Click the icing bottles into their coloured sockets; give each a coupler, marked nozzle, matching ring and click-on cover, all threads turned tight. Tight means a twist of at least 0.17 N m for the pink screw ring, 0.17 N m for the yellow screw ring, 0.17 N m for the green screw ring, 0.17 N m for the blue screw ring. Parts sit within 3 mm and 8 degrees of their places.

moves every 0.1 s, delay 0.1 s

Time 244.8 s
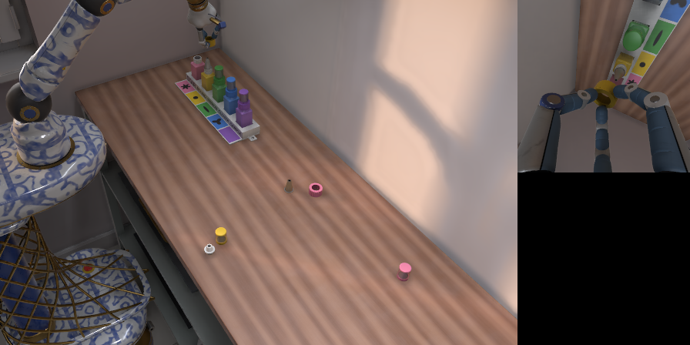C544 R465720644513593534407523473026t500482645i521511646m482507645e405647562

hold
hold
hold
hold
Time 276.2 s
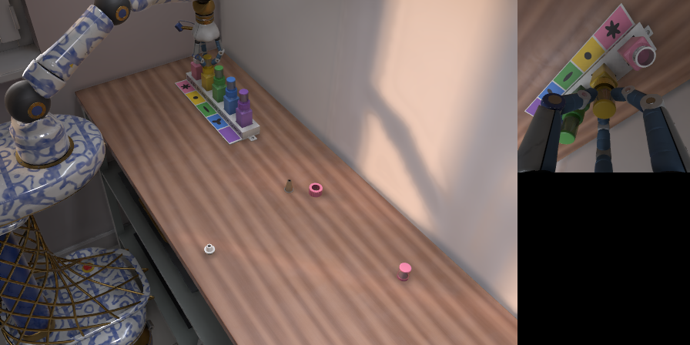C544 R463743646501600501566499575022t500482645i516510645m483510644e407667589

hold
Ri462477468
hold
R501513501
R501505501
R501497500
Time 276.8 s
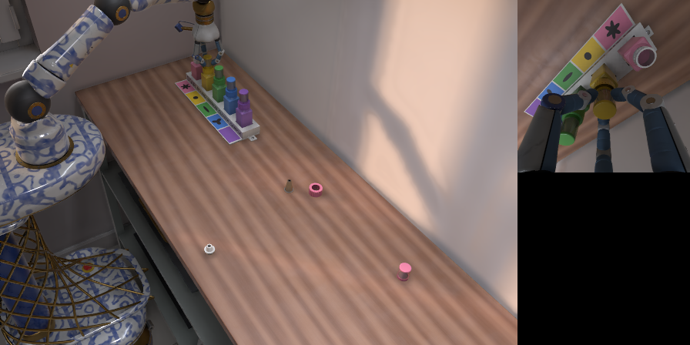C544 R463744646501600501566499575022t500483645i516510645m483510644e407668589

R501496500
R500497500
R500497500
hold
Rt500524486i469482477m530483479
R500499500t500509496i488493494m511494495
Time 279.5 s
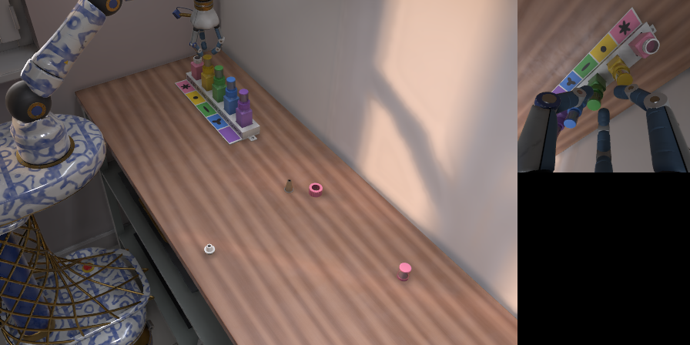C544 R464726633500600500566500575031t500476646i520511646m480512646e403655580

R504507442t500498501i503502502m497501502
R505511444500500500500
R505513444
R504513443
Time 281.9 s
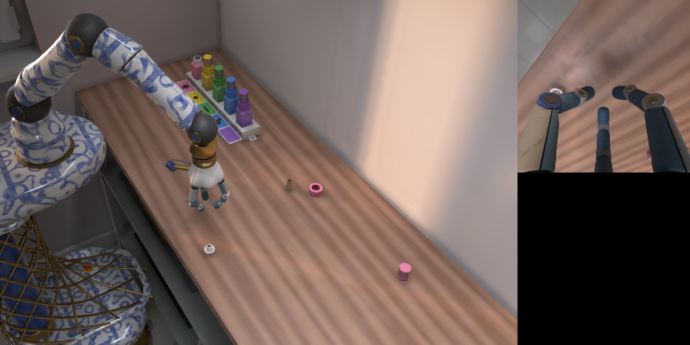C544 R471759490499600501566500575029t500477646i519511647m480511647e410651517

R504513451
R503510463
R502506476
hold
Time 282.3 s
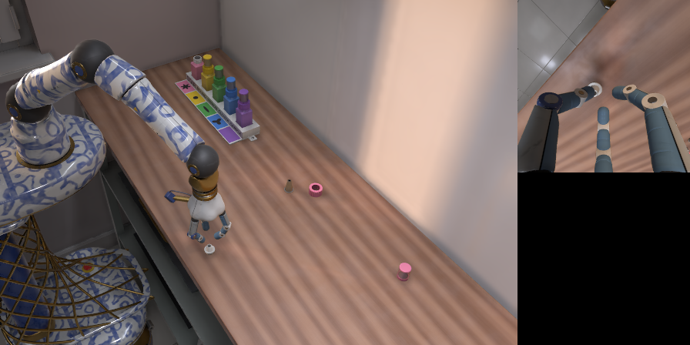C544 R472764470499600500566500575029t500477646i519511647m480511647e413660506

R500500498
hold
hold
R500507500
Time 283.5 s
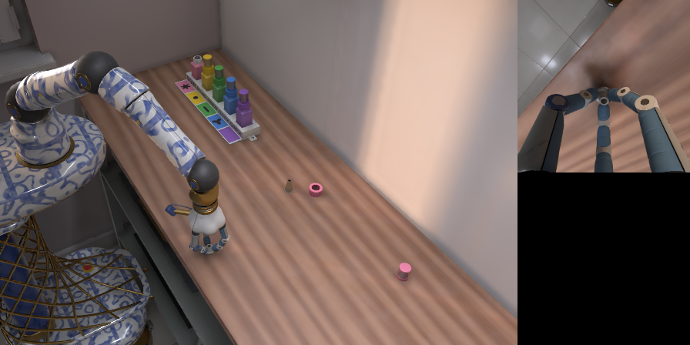C544 R472771467500600500566500575014t500484647i512507647m487507647e415665504

Rt500501499i497499498m503499498
Rt500505497i490495495m509495495
Rt500509495i484491491m516491491
Rt500513493i481490489m519489489
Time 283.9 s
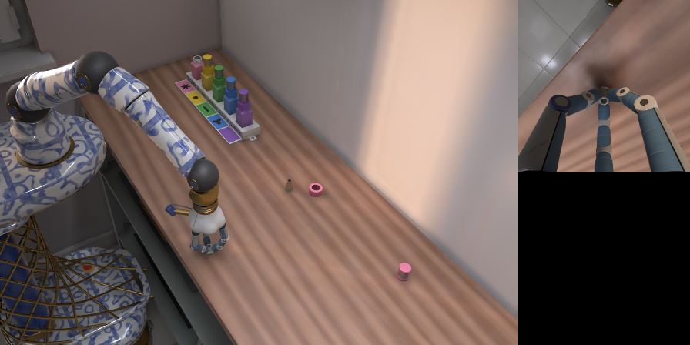C544 R472771467500600500566500575011t500487646i511506647m488507647e415665504

hold
R500498501m517491490
R499491507
R498483515500499499500
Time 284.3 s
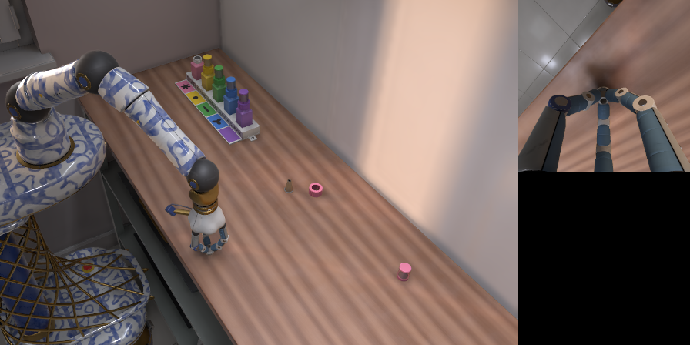C544 R472771467500600500566500575009t500487646i511505647m489506647e415664504

R496479530500497499500
R494480544500496500500
R493482553500496501500
R493484555500497501500
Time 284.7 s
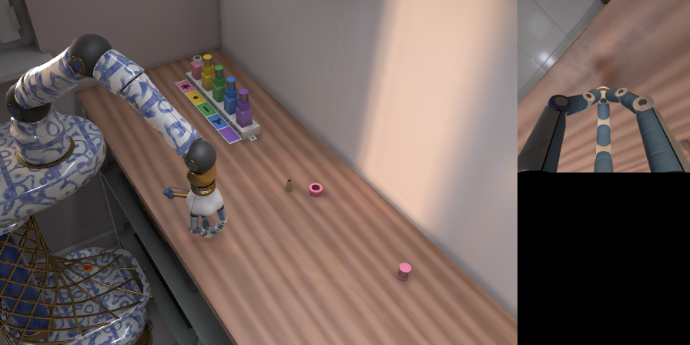C544 R471763478501600500563500577009t500487646i511505647m489506647e411656511

R493485555500497501500
R493486555501497501500
R493487555501496500500
R493487556501496500500
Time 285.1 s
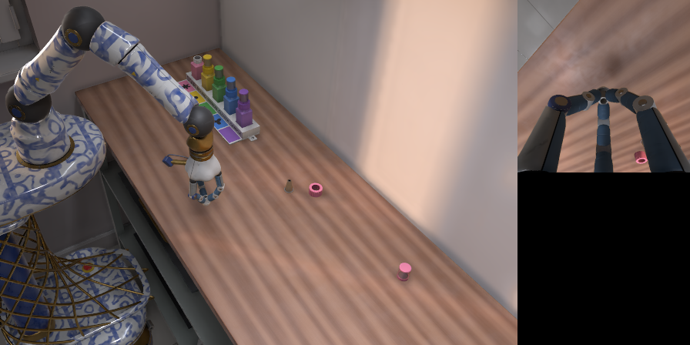C544 R469757502500600499560500580009t500487646i511505647m489506647e406647523

R493486556500496501500
R493487555500496501500
R493487555500496501500
R493487555501497500500
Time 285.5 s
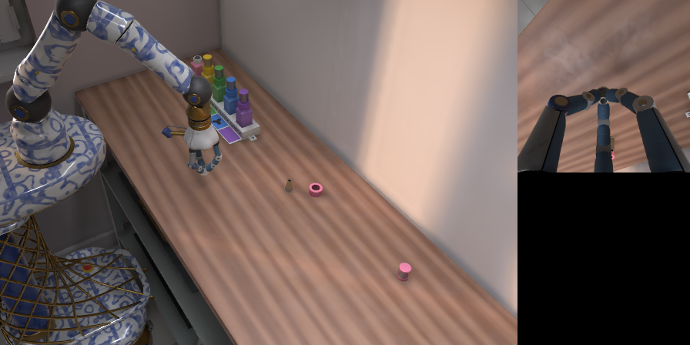C544 R466752525501600499555500584009t500487646i511505647m489506647e401641533

R493487554501497500500
R493487554500496501500
R492487555500496501500
R493487556501496500500
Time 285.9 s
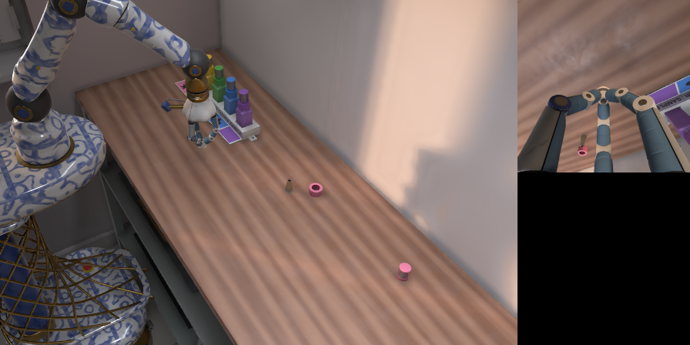C544 R464746551500600499550501587009t500487646i511505647m489506647e396638544

R493487554501497500500
R493487555500497500500
R493488555500496500500
R493488555501496500500
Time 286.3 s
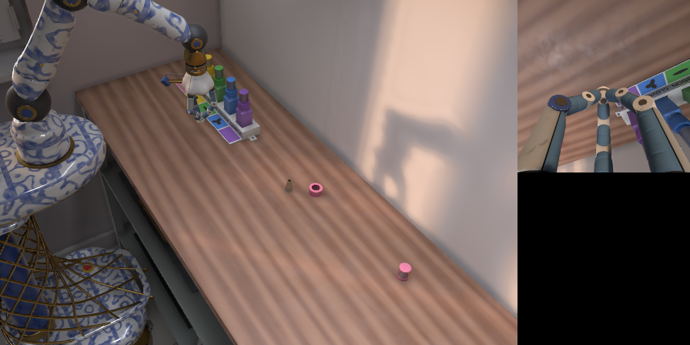C544 R461740574501600499546500589009t500487646i511505647m489506647e395637552

R493487554501496501500
R493487554500497501500
R492487555500497500500
R492488555501496500500
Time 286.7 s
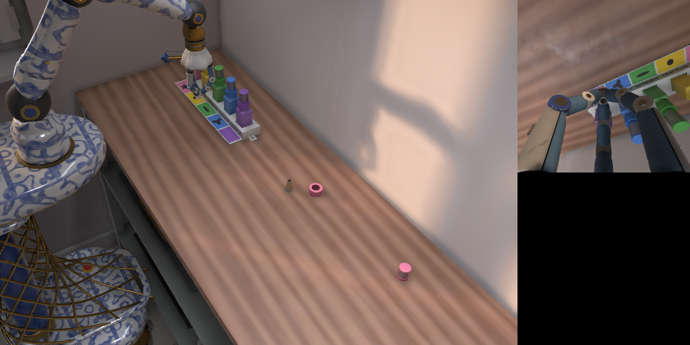C544 R459735595500600499542501591009t500487646i511505647m489506647e396639558

R493488554501496500500
R494487554500496500500
R493487555500496500500
R492488556501496500500
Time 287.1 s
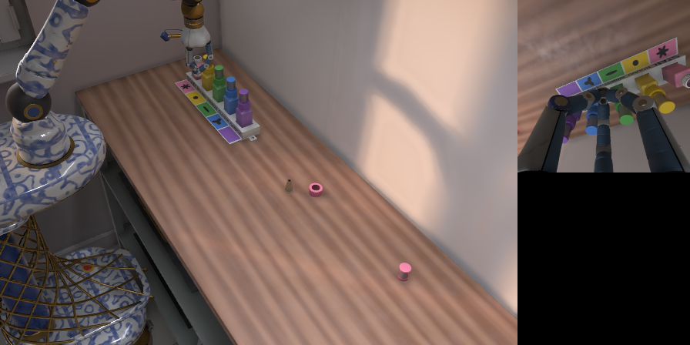C544 R457730618500600499537501593009t500487646i511505647m489506647e398644568

R493491555501497500500
R493494555501497500500
R494501555501496500500i482492489m517490490
R494509554500496500500
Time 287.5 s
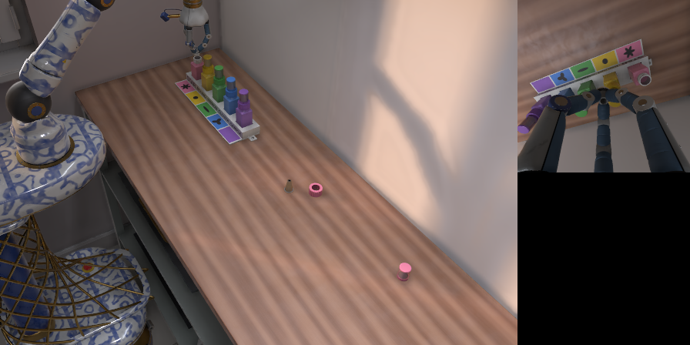C544 R455726641500600500532500595009t500487646i511505647m489506647e401654581

R494523547500496499500
R495535537501497499500
R498535522501497500500
R500529510501497500500
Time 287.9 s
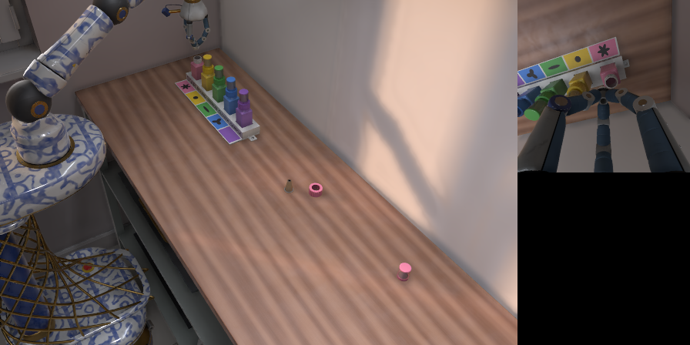C544 R452736662500600499527501596009t500487646i511506647m489506647e404676598

R500517503
R500505500
hold
hold
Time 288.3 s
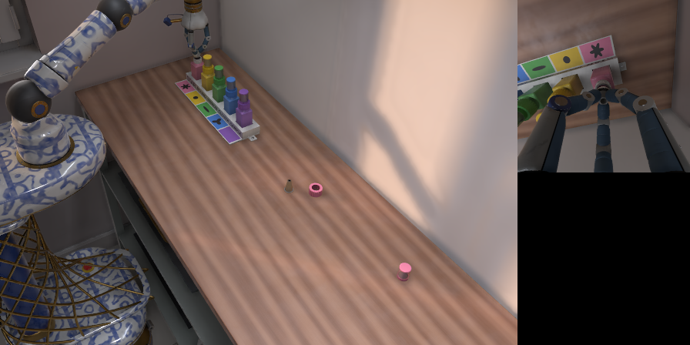C544 R452742664500600500524500597009t500487646i511506647m489506647e404677599

R501501500
R502503500
R502507500
R501510500
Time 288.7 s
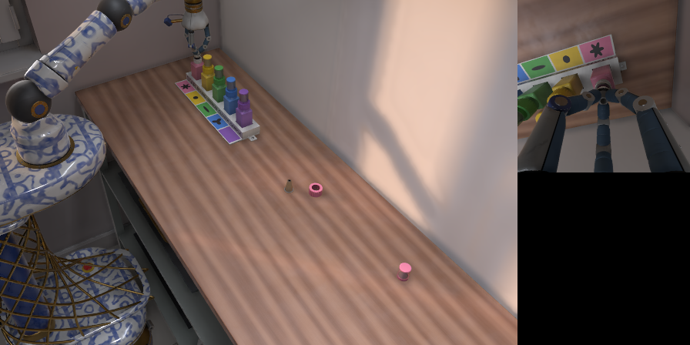C544 R453743664500600500524500597009t500487646i511506647m489506647e404678599

R500509500
R500507500
hold
hold
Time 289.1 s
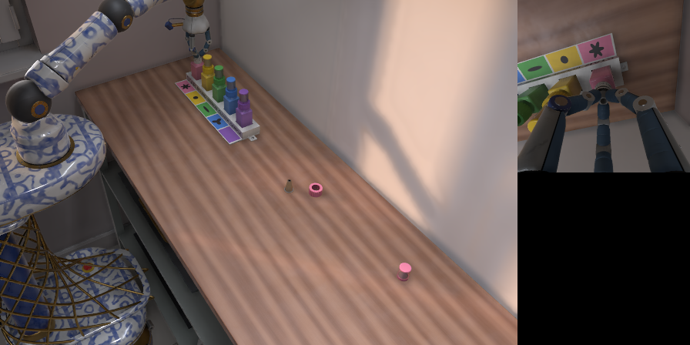C544 R453746664500600500524500597009t500487646i511505647m489506647e405678599

R500501500
hold
Rt500509496i486494493m513493493
R500500500t500503499i495498498m505497498
Rt500499500i501500500m499500500
R500500500t500499500i501501500m499501500
Rt500498499i501501499m499501499
Rt500498499i502501499m498501499
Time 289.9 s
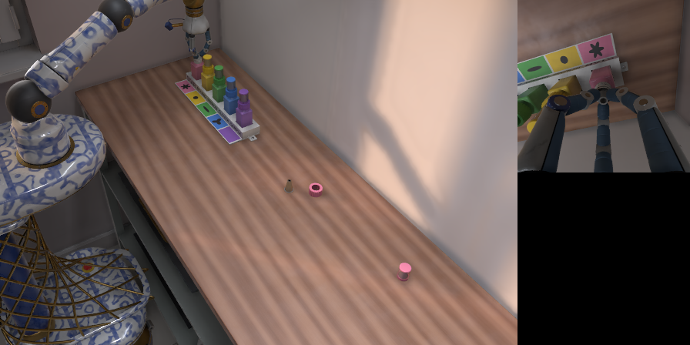C544 R453746664500600500524500597013t500485647i512506647m487507647e404678599

Rt500495500i505503500m495503500
Ri505503500m495503500
R500498500t500498500i503503500m497502500
R500488499
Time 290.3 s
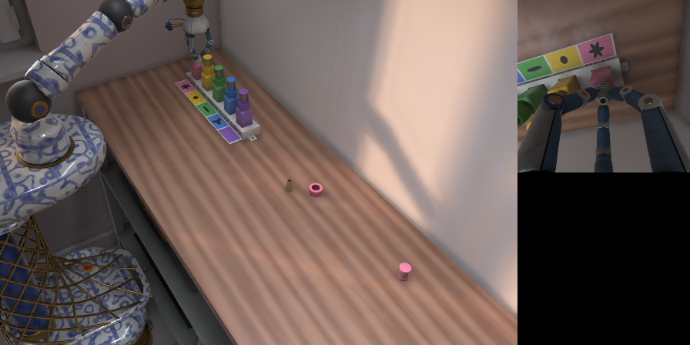C544 R453746664500600500524500597022t500481646i516509647m483509647e404678599

R501476497500499500500t500498500i502502500m498501500
R505463490500498500500t500494500i505503500m495503500
R511456481500497500500
R517461469500497500500
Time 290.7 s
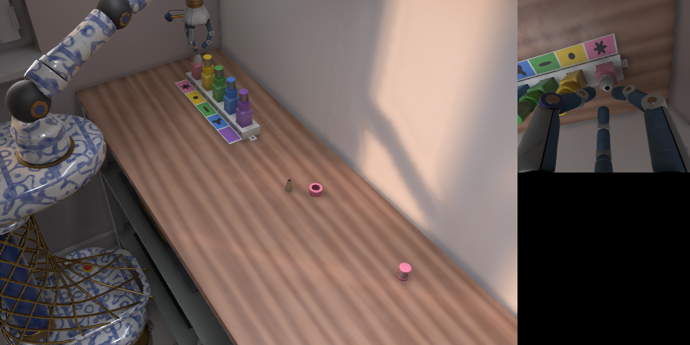C544 R454735661500600500523500597029t500477646i519511646m480511646e404676597

R522470459500497500500
R526482454500497500500
R528491451500497500500
R528499449500497500500
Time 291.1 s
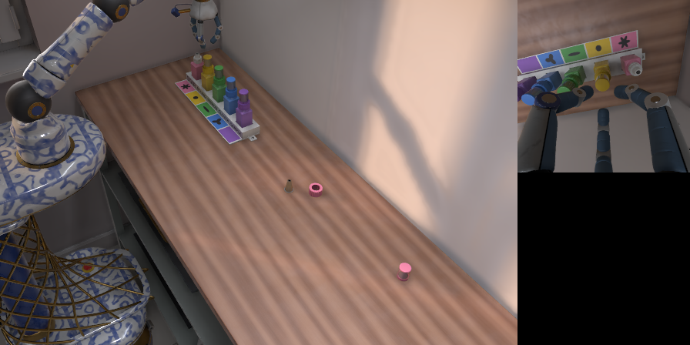C544 R464724644501600501518499598034t500475646i522513646m478512647e406664587

R528503449499497500500
R528505450499497500500
R528506450500497500500
R528507449500497500500
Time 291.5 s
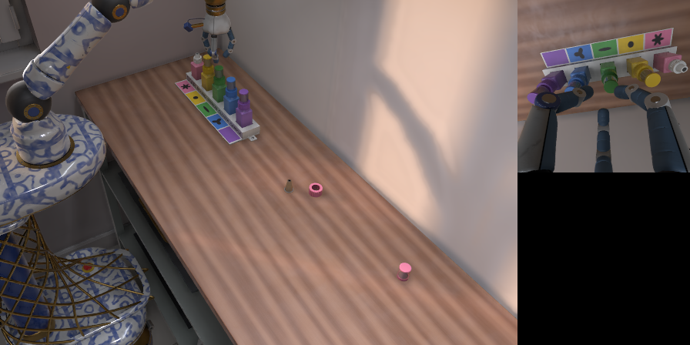C544 R475726622500600500514500599034t500475646i522513646m478512647e410658574

R528507449500497500500
R528507451500497500500
R528507450500497500500
R528506450499497499500
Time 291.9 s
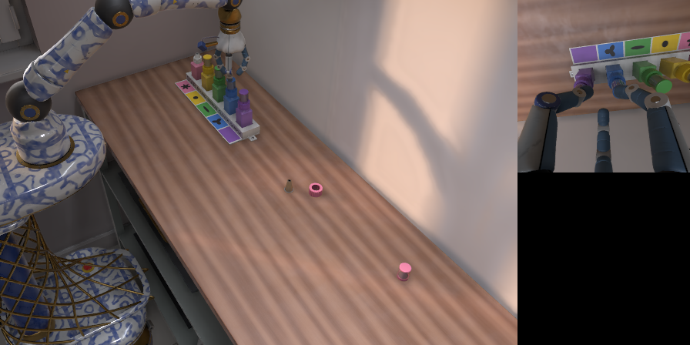C544 R486729600500600501509499600034t500475646i522513646m478512647e414657564

R527507450499497499500
R527508450500497500500
R528509449500497500500
R528511451500497500500
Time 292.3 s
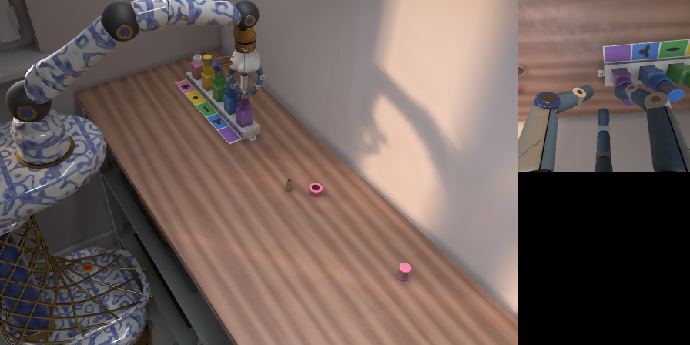C544 R497732579500600500505500600034t500475646i522513646m478512647e420660554

R527515451500497499500
R526521454500497499500
R524527457500497499500
R521537464500497499500
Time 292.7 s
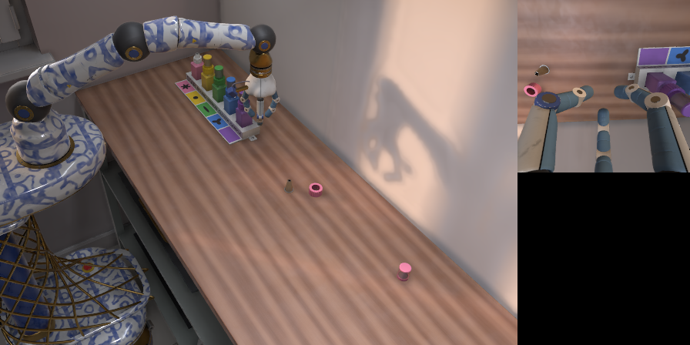C544 R507739559500600501500499600034t500475646i522513646m478512647e427669546

R516543471499497499500
R509539482499498500500
R505531493500498500500
R501518498
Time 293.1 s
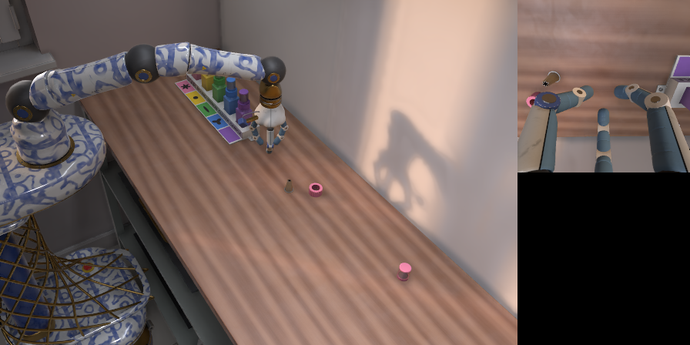C544 R513755548499600500496500600034t500475646i522513646m478512647e433682541

R500507499
R500500500
hold
hold
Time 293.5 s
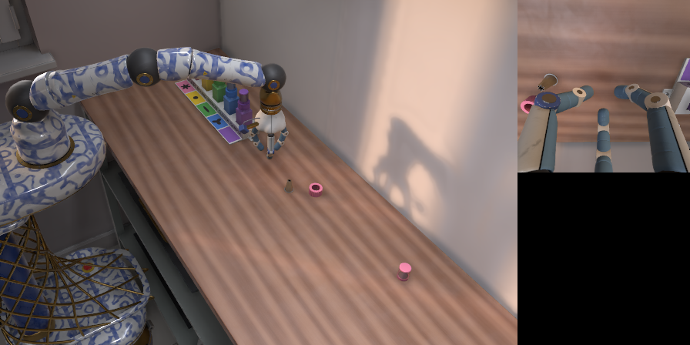C544 R513758548500600500495500600034t500475646i522513646m478512647e433684540

B500494500
B500482500
B501469500
B501460500
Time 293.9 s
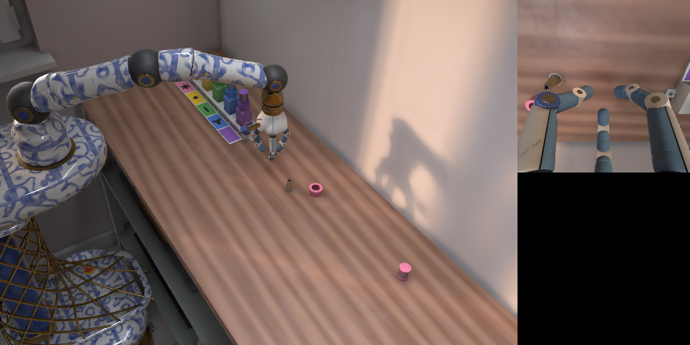C544 R517758542500600500495500600034t500475646i522513646m478512647e437684535

B501457501
B500457501
B500463500
B500473500
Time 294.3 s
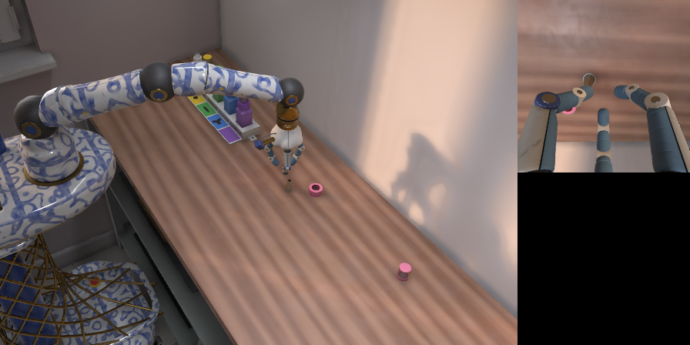C544 R525758529500600500495500600034t500475646i522513646m478512647e444684523

B501487500
hold
hold
hold
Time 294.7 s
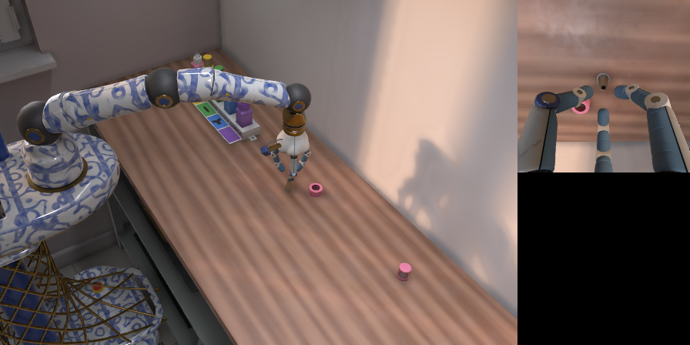C544 R528758525500600500495500600034t500475646i522513646m478512647e448684517

hold
hold
hold
R499513499
R499525498
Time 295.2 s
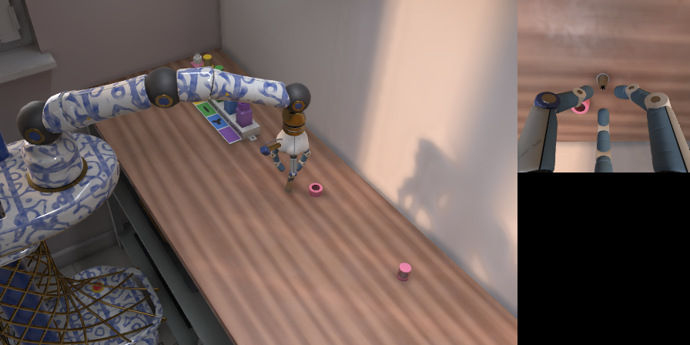C544 R528759525500600500495500600034t500475646i522513646m478512647e448684517

R500530498
R500527499t500502500i498499500m502499500
R499521500t500504500i496498500m504498500
R500513500m504498500
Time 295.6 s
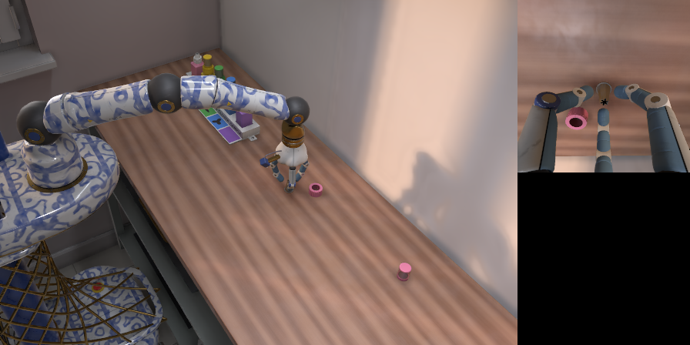C544 R527770524500600500495500600034t500475646i521513646m478512647e449688517

R500506500t500504500i496497500m504498500
Rt500504501i496497500m504498500
R500500500i496497500m504498500
Rt500504500i496498500m504498500
